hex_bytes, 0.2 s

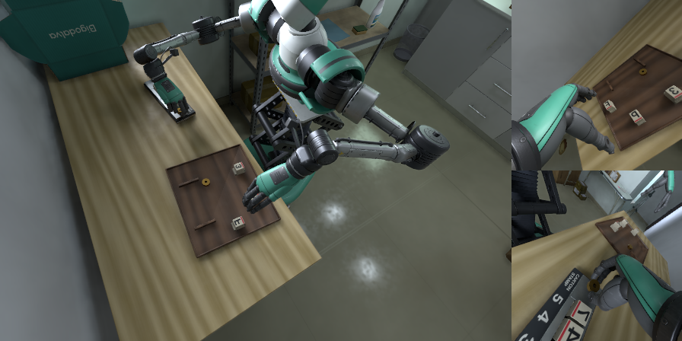R -238 738 688, 1 100 0, 74 -1 -67, 22, tips 14 28 124, 23 66 125, 6 65 125, -10 40 65, -21 39 59. L 83 611 280, 0 100 1, 92 0 40, 96, tips 15 12 123, 21 -106 124, 4 -106 125, -13 -107 122, -28 -104 102. Base. Camera 786, 8 86 50, 100 -9 0

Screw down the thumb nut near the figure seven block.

7FD7FE80880A805D95EFF7FD8427EC7FF7E47FF7F37DD7F68028007EC80C8007EE800800800800800800000800800800800800800800800800800800800800800800800800800
